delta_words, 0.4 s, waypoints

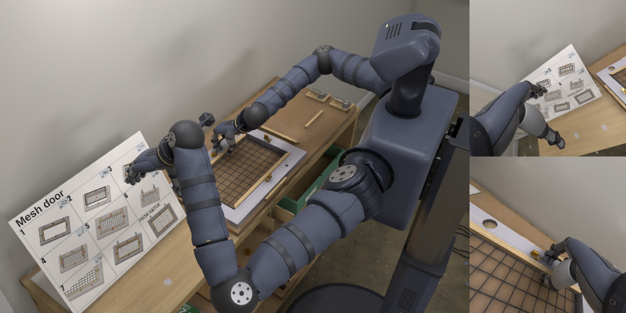R -40 1041 1205, -5 100 3, -79 -6 61, 22, tips 15 28 124, 24 66 126, 7 66 125, -10 40 62, -22 40 57. L -179 785 786, 0 100 0, 85 0 -52, 96, tips 15 12 123, 21 -106 124, 4 -106 125, -13 -107 122, -28 -104 102. Base. Camera 1954, 0 66 75, 100 0 0

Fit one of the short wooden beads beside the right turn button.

R left 4 away 3 open 1t500500500i500500500m499500500r500500503l500500503 B500500500
